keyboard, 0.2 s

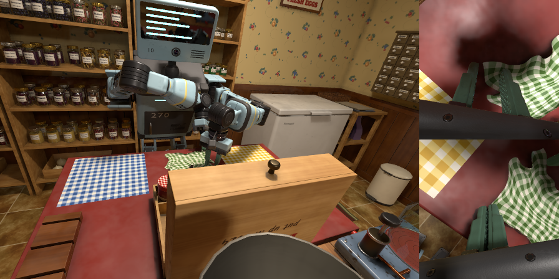R 25 442 796, 17 85 -50, -27 -45 -85, 2. L 55 438 658, -5 100 2, -89 -5 45, 29. Base. Camera 468, 5 45 89, 99 -11 0

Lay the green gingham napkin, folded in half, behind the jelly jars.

R> z3 L> a1 f10 s1 e3
